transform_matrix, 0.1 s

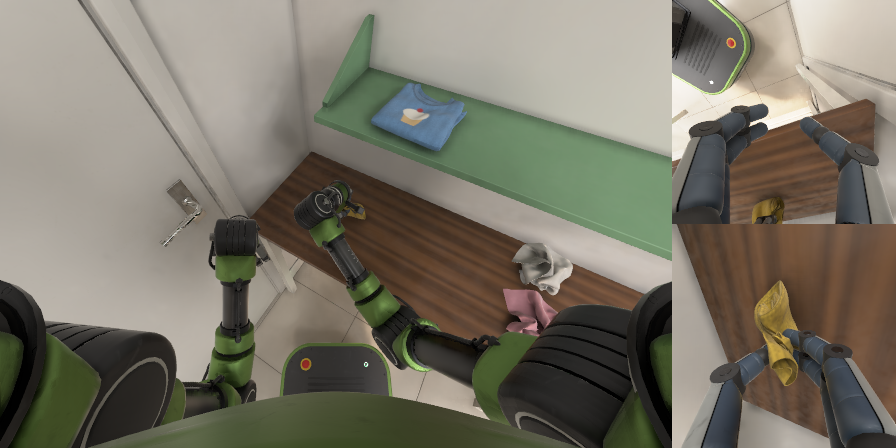R 572 -28 872, 36 -22 -91, -78 46 -42, 0, tips 0 -9 145, 12 7 148, -12 6 147. L 412 227 877, 7 -4 -100, 83 55 4, 34, tips 0 26 145, 12 -25 146, -12 -25 146. Base. Camera 101 1 1531, 52 0 -85, 0 -100 0
right matrix: -0.510 -0.781 0.361 0.572 -0.860 0.462 -0.216 -0.028 0.002 -0.421 -0.907 0.872; gripper: 0.000; thumb: 0.000 -0.009 0.145; index: 0.012 0.007 0.148; middle: -0.012 0.006 0.147
left matrix: -0.547 0.834 0.075 0.412 0.834 0.551 -0.041 0.227 -0.075 0.040 -0.996 0.877; gripper: 0.034; thumb: 0.000 0.026 0.145; index: 0.012 -0.025 0.146; middle: -0.012 -0.025 0.146
base: 0.000 0.000 0.000

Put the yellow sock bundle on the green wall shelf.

right matrix: -0.510 -0.798 0.320 0.562 -0.860 0.472 -0.193 -0.023 0.003 -0.373 -0.928 0.886; thumb: 0.000 0.015 0.132; index: 0.012 -0.014 0.137; middle: -0.012 -0.013 0.137
left matrix: -0.547 0.834 0.075 0.412 0.834 0.551 -0.041 0.226 -0.076 0.040 -0.996 0.877; thumb: 0.000 0.027 0.145
base: 0.000 0.000 0.001
